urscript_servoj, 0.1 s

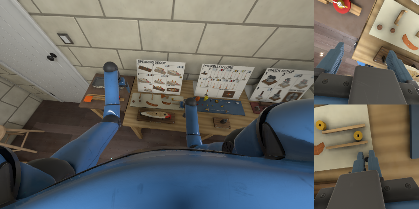R joints 12 -3 98 0 -73 0, 496 -302 41, 37 -7 -93, -20 -98 0, 12. L joints -3 33 82 0 -115 3, 610 187 210, 0 0 -100, 0 -100 0, 94. Torso joints 775. Camera 96 -10 863, 48 -7 -87, -15 -99 0
servoj([0.2070, -0.0441, 1.7075, 0.0032, -1.2770, -0.0009]) # right
rq_move(224) # right
servoj([-0.0535, 0.5702, 1.4336, -0.0001, -2.0039, 0.0535]) # left
rq_move(0) # left
set_torso([0.775])

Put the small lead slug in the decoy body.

servoj([0.1849, -0.0523, 1.7958, -0.0005, -1.3574, 0.0084]) # right
rq_move(254) # right
servoj([-0.0531, 0.5696, 1.4346, 0.0002, -2.0042, 0.0531]) # left
